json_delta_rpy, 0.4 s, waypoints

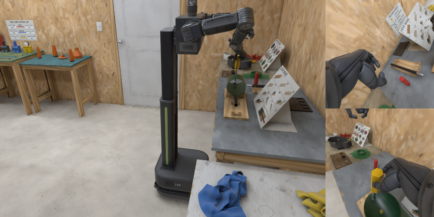R 379 126 1149, -26 46 -85, 88 48 -1, 11, tips 15 25 104, 12 60 104, 5 38 53, -9 36 47, -18 35 43. L 460 362 1251, 18 -11 -98, -85 49 -21, 8, tips 15 -25 90, 15 -54 92, 5 -36 62, -8 -34 55, -18 -33 50. Base. Camera 270 -1672 1595, -23 87 -43, 97 24 -3

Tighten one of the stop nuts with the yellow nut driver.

{"right": {"position": {"x": -0.4, "y": -0.2, "z": 9.4}, "rotation": {"roll": -0.1, "pitch": 0.1, "yaw": 0.5}, "grip": 0.00, "thumb": {"thumb_x": 6.2, "thumb_y": 37.0, "thumb_z": -21.0}, "index": {"index_x": 11.2, "index_y": -44.6, "index_z": -25.7}, "middle": {"middle_x": 0.0, "middle_y": 0.0, "middle_z": -0.1}, "ring": {"ring_x": -0.3, "ring_y": -0.5, "ring_z": -0.4}, "little": {"little_x": 0.5, "little_y": -0.5, "little_z": 0.8}}, "left": {"position": {"x": -0.2, "y": -0.1, "z": 0.1}, "rotation": {"roll": 0.1, "pitch": 0.0, "yaw": 0.0}, "grip": 0.09, "thumb": {"thumb_x": -0.1, "thumb_y": 0.0, "thumb_z": 0.1}, "index": {"index_x": -0.2, "index_y": -0.4, "index_z": -0.1}, "middle": {"middle_x": -0.1, "middle_y": -0.2, "middle_z": 0.3}, "ring": {"ring_x": 0.0, "ring_y": -0.1, "ring_z": -0.3}, "little": {"little_x": 0.2, "little_y": 0.2, "little_z": -0.6}}, "base": {"forward": -0.1, "left": 0.0, "turn_left": 0.0}}
